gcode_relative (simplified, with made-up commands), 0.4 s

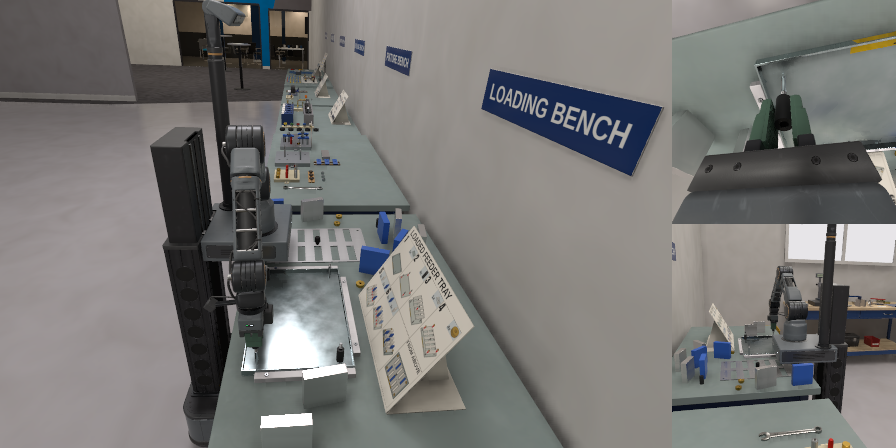R 121 -490 95, 0 0 -100, -3 100 0, 18. Base. Camera 254 -1161 779, 7 88 -47, 100 -6 4

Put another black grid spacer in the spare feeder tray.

G91 G1 X0.0 Y-0.4 Z-6.4 A0.0 B0.0 C0.0 S0.6
